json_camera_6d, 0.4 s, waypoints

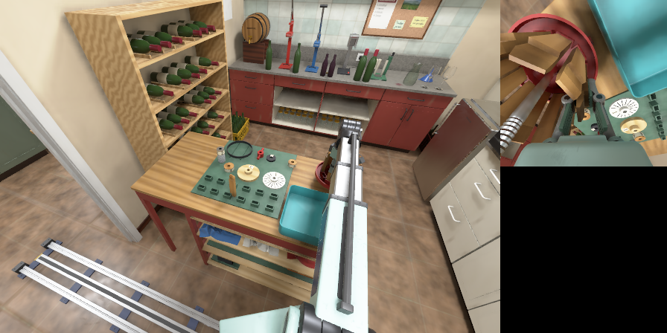R 399 13 962, 0 73 69, -77 44 -46, 13. Base. Camera 828, 0 -73 -69
{"arm": {"position": [0.399, 0.013, 0.962], "rotation": [0.640, 0.526, -0.560, -0.769, 0.441, -0.464], "gripper": 0.013}, "base": [0.000, 0.000, 0.000]}

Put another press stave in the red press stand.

{"arm": {"position": [0.399, 0.013, 0.963], "rotation": [0.640, 0.526, -0.560, -0.769, 0.440, -0.464], "gripper": 0.028}, "base": [0.000, 0.000, 0.000]}
